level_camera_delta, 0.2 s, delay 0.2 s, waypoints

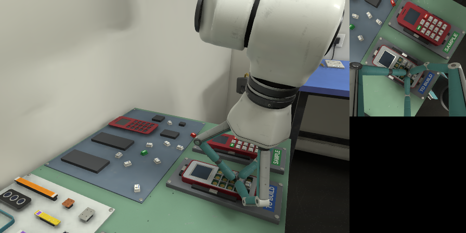R 108 301 330, -6 97 24, 90 15 -40, 12, tips 0 -11 167, 12 6 167, -11 5 166. Base. Camera 1105, 0 43 90, 100 1 0

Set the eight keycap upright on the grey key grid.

R500500500500500500509t500494501i502502500m496503501 B500499500
